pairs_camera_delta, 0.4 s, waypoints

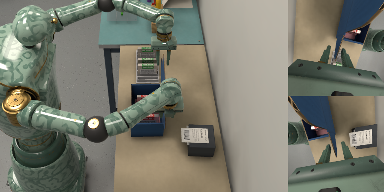R 93 76 1492, -1 44 90, 100 -1 1, 34. L 87 -155 1699, -1 83 56, -100 1 -2, 34. Base. Camera 1375, 0 -66 -75

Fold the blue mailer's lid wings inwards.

R: position x=+0 y=+0 z=+0 grip=-28 | L: rotation rx=+0.0 ry=+0.3 rz=+0.3 grip=-28 | base forward=+0 left=+0 turn_left=+0.0
